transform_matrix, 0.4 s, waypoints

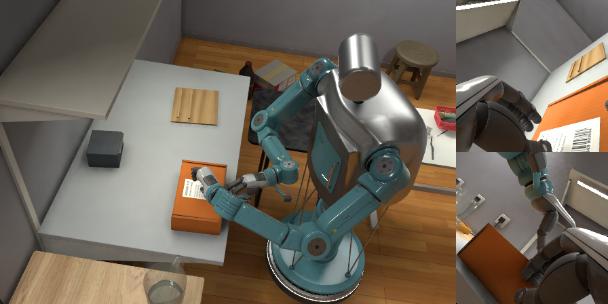R 505 57 851, 73 6 -68, 68 6 74, 14, tips 15 32 125, 21 61 126, 4 61 125. L 609 24 912, 13 -48 -87, -24 83 -50, 24, tips 15 -27 124, 21 -67 125, 4 -66 125. Base. Camera 862 918 2054, -24 -65 -73, -96 25 10
right matrix: -0.087 0.675 0.733 0.505 0.996 0.063 0.060 0.057 -0.005 0.735 -0.678 0.851; gripper: 0.014; thumb: 0.015 0.032 0.125; index: 0.021 0.061 0.126; middle: 0.004 0.061 0.125
left matrix: -0.962 -0.238 0.133 0.609 -0.273 0.832 -0.484 0.024 0.004 -0.502 -0.865 0.912; gripper: 0.024; thumb: 0.015 -0.027 0.124; index: 0.021 -0.067 0.125; middle: 0.004 -0.066 0.125
base: 0.000 0.000 0.000

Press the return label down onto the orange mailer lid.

right matrix: -0.088 0.676 0.732 0.505 0.996 0.063 0.061 0.057 -0.005 0.734 -0.679 0.851; gripper: 0.015; index: 0.021 0.060 0.126; middle: 0.005 0.063 0.126
left matrix: -0.961 -0.239 0.137 0.666 -0.276 0.832 -0.481 0.021 0.001 -0.500 -0.866 0.903
